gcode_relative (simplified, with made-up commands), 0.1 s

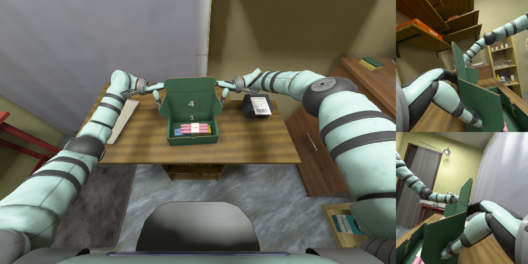R 565 -51 921, -46 63 -62, 29 77 56, 81, tips 13 -11 103, 18 89 104, 3 89 105. L 557 106 916, -41 -62 -67, -39 78 -48, 81, tips 13 12 103, 18 -89 104, 3 -89 105. Base. Head 0 48. Camera 158 0 1317, 53 0 -85, 0 -100 0

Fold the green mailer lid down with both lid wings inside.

T1 G91 G1 X-5.3 Y5.6 Z-1.0 A-0.1 B-3.0 C0.4 S80.6
T2 G91 G1 X-3.2 Y-7.3 Z-0.6 A0.3 B-2.8 C-0.5 S80.2
